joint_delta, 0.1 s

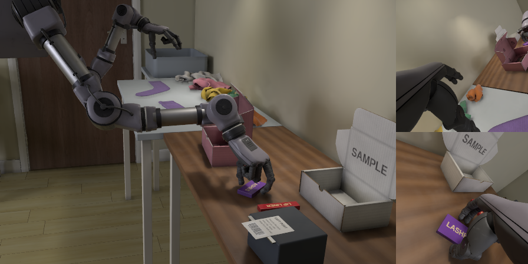R joints 24 32 65 1 -68 51, 541 -618 19, 0 1 -100, 52 -85 -1, 56, tips 15 12 124, 24 82 125, 5 82 125, -11 40 66, -27 38 60. L joints 28 -1 127 36 -100 -17, 538 142 274, 30 -27 -91, -68 61 -41, 96, tips 15 12 123, 26 -105 124, 5 -107 125, -11 -40 66, -27 -37 59. Torso joints 408. Base. Camera 14 -1486 508, 36 87 -32, 93 -38 3

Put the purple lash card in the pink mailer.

R498497495496507503491t500505500i500495500m500495500r500500500l500500499 Lt500500500i500500500m500500501r500499499l500500499
